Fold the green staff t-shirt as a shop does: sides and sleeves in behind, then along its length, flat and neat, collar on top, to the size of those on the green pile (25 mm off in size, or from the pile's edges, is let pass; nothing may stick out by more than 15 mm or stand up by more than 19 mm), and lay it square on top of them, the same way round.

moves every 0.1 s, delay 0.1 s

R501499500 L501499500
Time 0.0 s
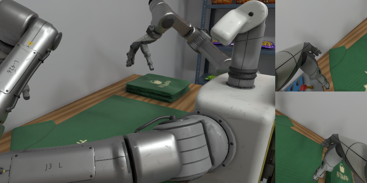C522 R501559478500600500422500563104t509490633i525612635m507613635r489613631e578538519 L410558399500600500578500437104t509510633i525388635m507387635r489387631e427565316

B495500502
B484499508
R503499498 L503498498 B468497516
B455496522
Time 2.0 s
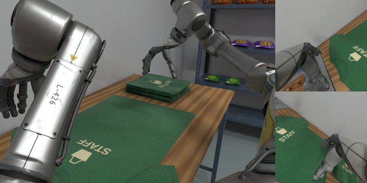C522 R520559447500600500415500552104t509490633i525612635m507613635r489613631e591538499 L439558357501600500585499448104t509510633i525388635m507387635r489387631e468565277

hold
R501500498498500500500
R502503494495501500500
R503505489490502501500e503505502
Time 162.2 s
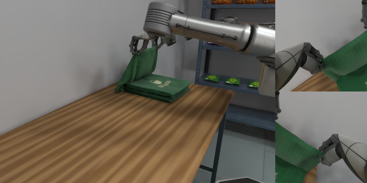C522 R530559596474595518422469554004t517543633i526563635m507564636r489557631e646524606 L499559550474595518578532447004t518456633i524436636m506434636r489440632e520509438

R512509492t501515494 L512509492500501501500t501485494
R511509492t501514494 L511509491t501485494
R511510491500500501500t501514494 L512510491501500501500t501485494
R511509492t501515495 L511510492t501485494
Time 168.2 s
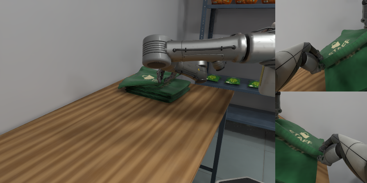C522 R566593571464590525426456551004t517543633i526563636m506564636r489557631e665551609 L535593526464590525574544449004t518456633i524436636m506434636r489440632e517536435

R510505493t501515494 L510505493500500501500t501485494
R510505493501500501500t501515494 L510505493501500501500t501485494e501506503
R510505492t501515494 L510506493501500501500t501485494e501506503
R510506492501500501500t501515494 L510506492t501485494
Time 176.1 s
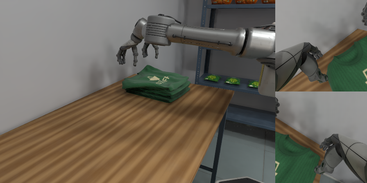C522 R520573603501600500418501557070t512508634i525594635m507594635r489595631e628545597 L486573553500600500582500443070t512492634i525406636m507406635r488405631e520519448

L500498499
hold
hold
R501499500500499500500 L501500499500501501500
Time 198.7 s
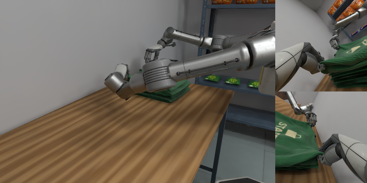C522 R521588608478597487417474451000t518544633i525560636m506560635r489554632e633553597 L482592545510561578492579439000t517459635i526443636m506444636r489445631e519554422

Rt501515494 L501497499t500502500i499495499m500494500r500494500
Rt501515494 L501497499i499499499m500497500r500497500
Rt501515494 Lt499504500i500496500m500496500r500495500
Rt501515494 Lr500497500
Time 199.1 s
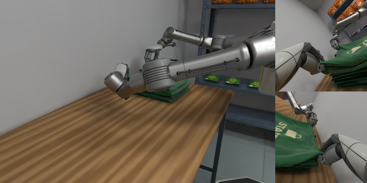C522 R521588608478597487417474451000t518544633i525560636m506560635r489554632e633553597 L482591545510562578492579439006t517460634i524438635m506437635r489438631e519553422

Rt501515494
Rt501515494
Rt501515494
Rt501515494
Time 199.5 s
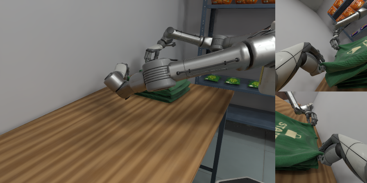C522 R521588608478597487417474451000t518544633i525560636m506560635r489554632e633553597 L482591545510561578492579439012t516463634i525435635m506435635r489435631e519553422

Rt501515494
Rt501515494
Rt501515494
Rt501515494
Rt501515494
Rt501515494
Rt501515494
Rt501515494
Rt501515494 Lt500499500i500501500m500501500r500501500
Rt501515494 Lt500496499r500504500
Rt501515494 L502499499t501489497i499505498m500503499r500505500
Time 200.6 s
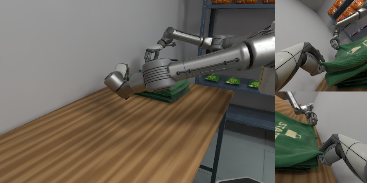C522 R521588608478597487417474451000t518544633i525560636m506560635r489554632e633553597 L482591545511561578492579439011t516463634i525436635m506436635r489435631e519553422

Rt501515494 L502500499t502483494i499509497m500504498r500504500
Rt501515494 Lt501485495m500504498
Rt501515494 L502500499t501488496
Rt501515494 L502500499t501488496r500501500
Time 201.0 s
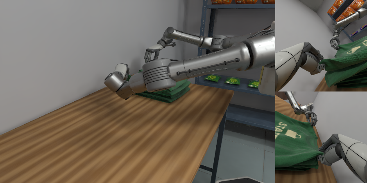C522 R521588608478597487417474451000t518544633i525560636m506560635r489554632e633553597 L482591544510561578492579439001t518456632i525439634m506438634r489440631e519553422

Rt501515494 L502501499t501488496i499507498m500504499
Rt501515494 Lt501488496r500501500
Rt501515494 Lt501488495i499508497r500501500
Rt501515494 Lt501487495i499509497m500505498r500502500
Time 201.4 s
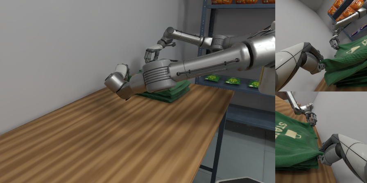C522 R521588608478597487417474451000t518544633i525560636m506560635r489554632e633553597 L482592544511561578492579439001t518456633i525439635m507437635r489442631e519554422

Rt501515494 Lt501487495
Rt501515494 Lt501487495
Rt501515494 Lt501487495m499506498
Rt501515494 Lt501487495i498508497
Rt501515494 Lt501487495
Rt501515494 Lt501486495
Rt501515494 Lt501486495
Rt501515494 Lt501486495i499509497
Rt501515494 Lt501486495
R502497499t501515494 L502496499t501486495
R503494499500500501500t501515495 L502492500499500500500t501486495m500506498r500501500
R503490499t501515495 L503486500498501501500t501486495
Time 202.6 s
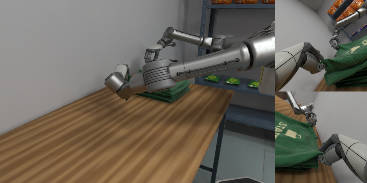C522 R521588608478597486417474451000t518544633i525560636m506560635r489554632e633553597 L482592544511562578492579439001t518456633i525439635m506438635r489443631e519554422

R504486498499499502500t501515494 L504482500497501501500t501485494
R505483497499499502500t501515494m500493497 L505479499496501501500t501485494
R506482497498499503500t501515494 L505477498496501500500t501485494
R507481497498499503500t501515494 L507475498496501500500t501485494
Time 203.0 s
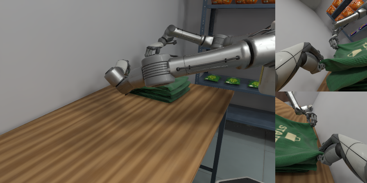C522 R522583608476596486418472451000t518544633i525561636m506560635r489554632e635552598 L483586544511565575491576436001t518456633i525439635m506438635r489444631e517548420

R507480497498500503500t501515494 L507476498497502501500t501485494e498475499
R507480495498500503500t501515494 L507477497497502501500t501485494
R508480496498499503500t501515494 L507477496497501500500t501485494
R509480495498499503500t501515494 L509477496497501500500t501485494
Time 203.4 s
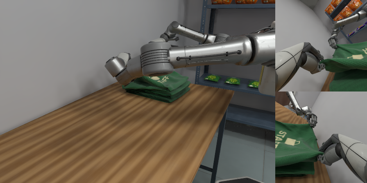C522 R524575606472594483419467451000t518544633i525561636m506560636r489554632e639552601 L486576544512568572489573433001t518456633i525439635m506438635r489444631e516538418

R510480495498499503500t501515494 L509477495497502501500t501485494
R511480494497498504500t501515494e509494505 L510477494t501485494
R512478494497498504500t501515494e509494505 L511478493498501500500t501485494
R513478494497499504500t501515494r500499500e509499504 L512479493498501500500t501485494
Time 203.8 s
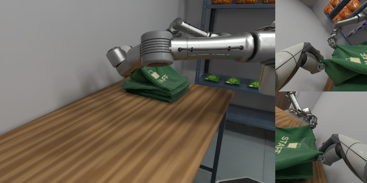C522 R528568604467592480422462451000t518544633i526561636m506560636r489554632e643550603 L489567542512571569487570430001t518456633i525439635m506438635r489444631e516529414

R513479492497499504500t501515494 L512479492498502500500t501485494
R513480492498499503500t501515494 L513479492498502500500t501485494
R514480492498499503500t501515494 L514480492498501500500t501485494
R514481492498499503500t501515494 L514482492t501485494
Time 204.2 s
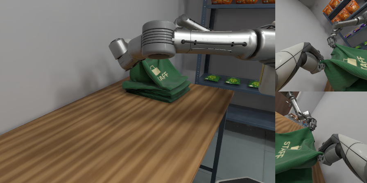C522 R533559601463590476425456451000t518544633i526561636m506560635r489554632e649550605 L494559539514573567486568428001t518456633i525439635m506438635r489444631e516522410

R515483492498499503500t501515494 L514482492499501501500t501485494
R515484491498499502500t501515494 L514483491t501485494
R515484491498500502500t501515494 L515484490498500500500t501485494
R516484490498500502500t501515494 L516484489t501485494
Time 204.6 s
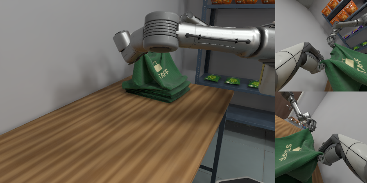C522 R538552598460588474427452452000t518544633i526561636m506560635r489554632e655550607 L499552535513574565485567427001t518456633i525439635m506438635r489444631e518516405

R517485489498500502500t501515494 L517484489t501485494
R517486489t501515494 L517484489499501500500t501485494
R517486489499499502500t501515494 L516486488t501485494
R516488489t501515494e513496503 L515488489499500500500t501485494
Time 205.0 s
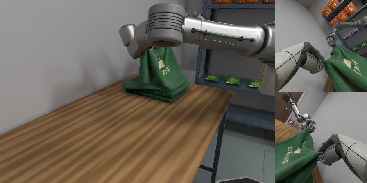C522 R544546594457586472428449453000t518544633i526561636m506560635r489554632e662549609 L506546531513576564485565426001t518456633i525439635m506438635r489444631e520511399

R515490490499500501500t501515494 L514489490t501485494
R512492492t501515494 L512492492t501485494
R509494495t501515494 L508495494t501485494
R505497497499499500500t501515494 L505497496t501485494
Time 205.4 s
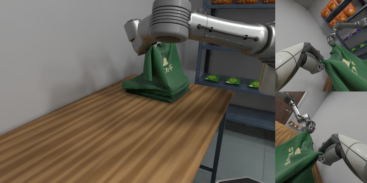C522 R550542590456585472429448453000t518544633i526561636m506560636r489553632e668548610 L511542527513576563485565425001t518456633i525439635m506438635r489444631e522508394

Rt501515494 Lt501485494
Rt501515494 L501499499t501485494
Rt501515494 Lt501485494
Rt501515494 Lt501485494
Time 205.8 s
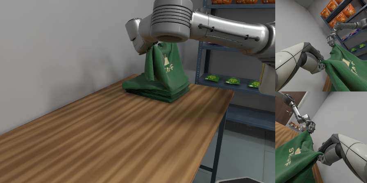C522 R551541589456585471429447453000t518544633i526561636m506560636r489553632e669548610 L512541526513576563485565425001t518456633i525439635m506438635r489444631e522507393

Rt501515494 Lt501485494
Rt501515494 Lt501485494
Rt501515494 Lt501485494
Rt501515494 Lt501485494
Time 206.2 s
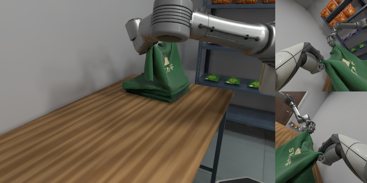C522 R551541589456585470429447453000t518544633i526561636m506560636r489553632e669548610 L512541526513576563485565425001t518456633i525439635m506438635r489444631e522507393

Rt501515494 Lt501485494
Rt501515494 Lt501485494
Rt501515494 Lt501485494
Rt501515494 Lt501485494
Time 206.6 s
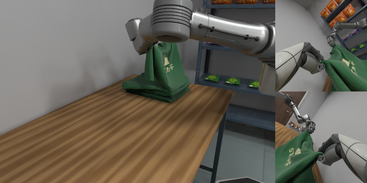C522 R551541589456585470429447453000t518544633i526561636m506560636r489553632e669548610 L512541526513576563485565425001t518456633i525439635m506438635r489444631e522507393

Rt501515494 Lt501485494
Rt501515494 Lt501485494
Rt501515494 Lt501485494
Rt501515494 Lt501485494
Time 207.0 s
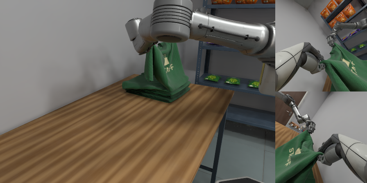C522 R551541589456585470429447453000t518544633i526561636m506560636r489553632e669548610 L512541526513576563485565425001t518456633i525439635m506438635r489444631e522507393

Rt501515494 Lt501485494
Rt501515494 Lt501485494
Rt501515494 Lt501485494
Rt501515494 Lt501485494
Rt501515494 Lt501485494
Rt501515494 Lt501485494
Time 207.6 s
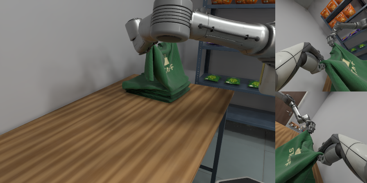C522 R551541589456585470429447453000t518544633i526561636m506560636r489553632e669548610 L512541526513576563485565425001t518456633i525439635m506438635r489444631e522507393

Rt501515494 Lt501485494
Rt501515494 Lt501485494 B495500500
Rt501515494 Lt501485494 B486500500
Rt501515494 Lt501485494 B474500500
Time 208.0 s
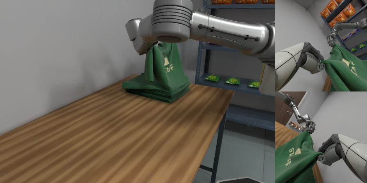C522 R552542589456585470429447453000t518544633i526561636m506560636r489553632e669548610 L513542526513576563485565425001t518456633i525439635m506438635r489444631e523507393

Rt501515494 L505496497500500501500t501485494 B462500500
Rt501515494 Lt501485494 B452500500
Rt501515494 Lt501485494 B444500500
Rt501515494 Lt501485494 B438500499
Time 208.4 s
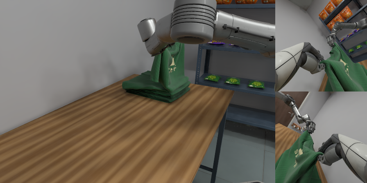C522 R566541579456585470429447453000t518544633i526561636m506560636r489553632e682548601 L527541516513577563485564425001t518456633i525439635m506438635r489444631e535507384

Rt501515494 Lt501485494 B433500499
Rt501515494 Lt501485494 B432500500
Rt501515494 Lt501485494 B433500500
Rt501515494 L500499499t501485494 B436500500
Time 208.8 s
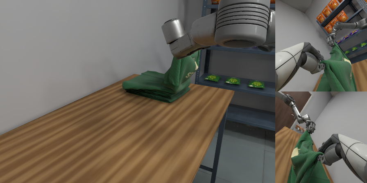C522 R589541563456585471429447453000t518544633i526561636m506560636r489553632e704548586 L550541500513577563485564425001t518456633i525439635m506438635r489444631e557507369

Rt501515494 Lt501485494 B441500500
Rt501515494 Lt501485494 B449500500
Rt501515494 Lt501485494 B458500499
Rt501515494 Lt501485494 B469500499
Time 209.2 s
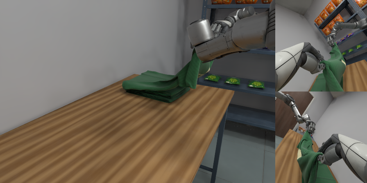C522 R608541550456585471429447453000t518544633i526561636m506560635r489553632e724548572 L569541487513577563485564425001t518456633i525439635m506438635r489444631e577507355

Rt501515494 Lt501485494 B481500500
Rt501515494 Lt501485494
Rt501515494 Lt501485494
Rt501515494 Lt501485494
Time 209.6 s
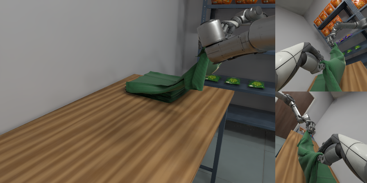C522 R614541546456585471429447453000t518544633i526561636m506560636r489553632e731548566 L574541483513577563485564425001t518456633i525439635m506438635r489444631e584507350

Rt501515494 Lt501485494
Rt501515494 Lt501485494
R503497498t501515494 Lt501485494
Rt501515494 Lt501485494
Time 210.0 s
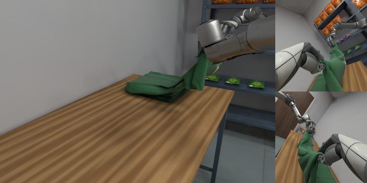C522 R614541546456585471429447453000t518544633i526561636m506560636r489553632e731548567 L574541483513577563484564425001t518456633i525439635m506438635r489444631e584507350

Rt501515494 Lt501485494
Rt501515494 Lt501485494
Rt501515494 Lt501485494
Rt501515494 Lt501485494
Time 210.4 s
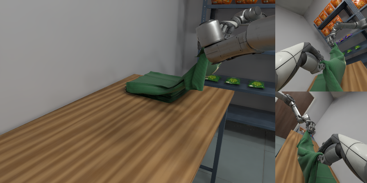C522 R613541546456585471429447453000t518544633i526561636m506560636r489553632e731548567 L574541484513577563485564425001t518456633i525439635m506438635r489444631e584507350

Rt501515494 Lt501485494
Rt501515494 Lt501485494
Rt501515494 Lt501485494
Rt501515494 Lt501485494
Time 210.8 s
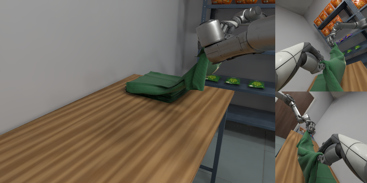C522 R613541546456585471429447453000t518544633i526561636m506560636r489553632e731548567 L574541483513577563485564425001t518456633i525439635m506438635r489444631e584507350

R501499499t501515494 Lt501485494
Rt501515494 Lt501485494
Rt501515494 Lt501485494
Rt501515494 Lt501485494
